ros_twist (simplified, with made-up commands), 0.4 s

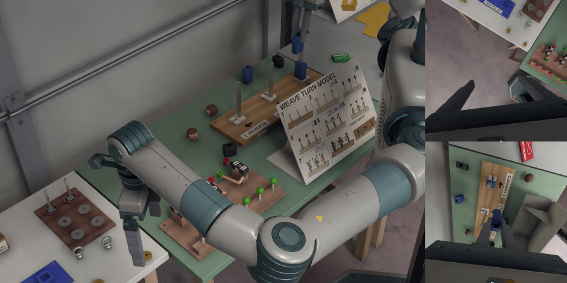R 366 -610 266, 10 18 -98, -84 54 1, 24. L 629 426 381, 0 0 -100, 0 -100 0, 128. Base. Camera 304 1227 1357, 16 -74 -65, -98 -17 -5

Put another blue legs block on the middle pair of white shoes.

right_twist: {linear: {x: 0.135, y: 0.062, z: -0.011}, angular: {x: 0.01, y: -0.01, z: -0.11}}
right_gripper: {position: 0.014}
left_twist: {linear: {x: 0.001, y: 0.000, z: 0.000}, angular: {x: 0.00, y: 0.00, z: 0.00}}
left_gripper: {position: 0.128}
cmd_vel: {linear: {x: 0.000, y: 0.000}, angular: {z: 0.000}}
